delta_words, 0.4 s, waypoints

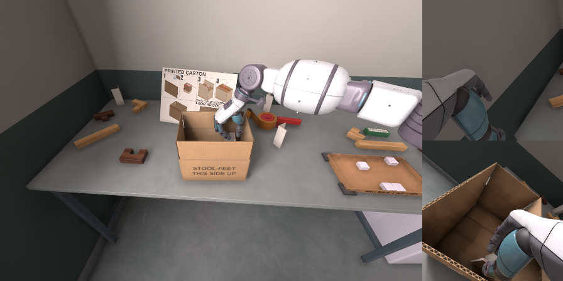R 81 476 552, 22 97 4, -97 22 -3, 22, tips 22 26 154, 29 66 153, 6 71 154. L -664 315 373, -17 97 15, 84 22 -49, 46, tips 21 -13 153, 21 -103 155, 8 -54 92. Base. Head -7 43. Camera 1415, 0 68 73, 100 0 0

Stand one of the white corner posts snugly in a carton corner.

R left 15 up 2 near 4 tipaway 4 ccw 12 tipright 10 open 1t500501499i500502500m500500500 L down 1 cw 1 open 1t500500500i500500500m500500500 B500500499
